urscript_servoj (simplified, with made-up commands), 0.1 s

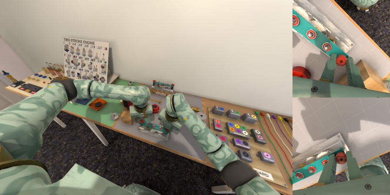R joints 50 2 -53 92 155 150 15, 436 6 62, -1 1 -100, -27 -96 0, 22. L joints 80 40 -92 110 102 -99 132, 435 157 64, 1 0 -100, -48 87 0, 22. Torso joints 302. Base. Head 20 45. Camera 157 28 560, 66 24 -71, 34 -94 0
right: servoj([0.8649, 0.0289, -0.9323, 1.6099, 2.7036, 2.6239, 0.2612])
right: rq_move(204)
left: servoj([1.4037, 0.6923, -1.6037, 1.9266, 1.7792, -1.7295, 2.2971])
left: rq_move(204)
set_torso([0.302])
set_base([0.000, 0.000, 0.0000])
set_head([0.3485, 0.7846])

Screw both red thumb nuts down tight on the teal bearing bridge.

right: servoj([0.8204, -0.0033, -0.8745, 1.6104, 2.5638, 2.6995, 0.4125])
right: rq_move(255)
left: servoj([1.3900, 0.6937, -1.5852, 1.9255, 1.7798, -1.7421, 2.0259])
left: rq_move(254)
set_base([0.000, 0.000, 0.0001])
